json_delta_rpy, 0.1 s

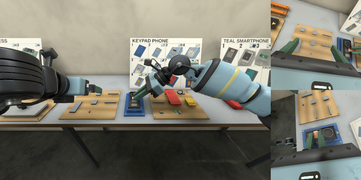R 584 -6 54, 1 73 -68, 100 0 0, 14. L 550 200 109, 75 0 -67, 0 -100 1, 110. Base. Head 0 35. Camera 263 0 315, 82 0 -58, 0 -100 0

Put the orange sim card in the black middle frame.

{"right": {"position": {"x": 0.3, "y": 0.6, "z": -0.3}, "grip": 0.11}}
